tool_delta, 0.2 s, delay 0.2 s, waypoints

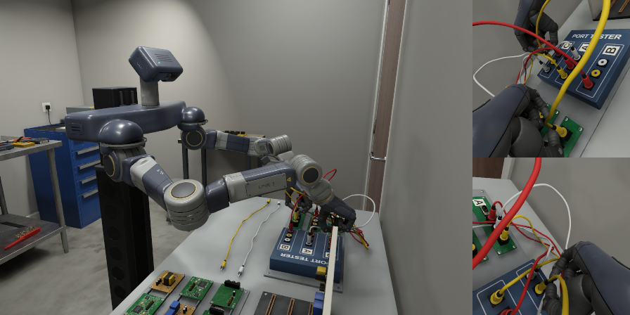R 277 432 790, -2 99 10, 99 0 17, 0, tips 17 37 105, 19 56 107, 6 43 68, -10 41 59, -21 40 53. L 203 443 954, -6 100 -5, -66 0 75, 9, tips 18 -30 106, 18 -64 107, 6 -44 76, -10 -40 67, -21 -39 60. Base. Camera 508, 0 26 97, 100 0 0

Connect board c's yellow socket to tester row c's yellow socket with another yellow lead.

R501500498501490499506t500494502i499507501m500500507r500499506l500500506 L499501498499491502501t500500500i500500500m500500499r500500500l501500500 B500500500
